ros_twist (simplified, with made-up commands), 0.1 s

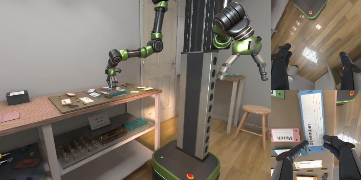R 469 -370 93, 0 0 -100, 1 100 0, 39, tips 0 -29 146, 12 27 147, -12 27 147. L 321 391 215, 0 0 -100, -58 82 0, 126, tips 0 75 145, 12 -74 147, -12 -74 147. Base. Camera 988 534 295, -62 -75 -22, -77 64 -3

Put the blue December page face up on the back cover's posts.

right_twist: {linear: {x: 0.019, y: -0.004, z: -0.001}, angular: {x: 0.00, y: 0.00, z: 0.00}}
right_gripper: {position: 0.024}
right_thumb: {thumb_x: 0.000, thumb_y: 0.000, thumb_z: 0.000}
right_index: {index_x: 0.000, index_y: 0.000, index_z: 0.000}
right_middle: {middle_x: 0.000, middle_y: 0.000, middle_z: 0.000}
left_twist: {linear: {x: 0.000, y: 0.000, z: 0.000}, angular: {x: 0.00, y: 0.00, z: 0.00}}
left_gripper: {position: 0.126}
left_thumb: {thumb_x: 0.000, thumb_y: 0.000, thumb_z: 0.000}
left_index: {index_x: 0.000, index_y: 0.000, index_z: 0.000}
left_middle: {middle_x: 0.000, middle_y: 0.000, middle_z: 0.000}
cmd_vel: {linear: {x: 0.000, y: 0.000}, angular: {z: 0.00}}
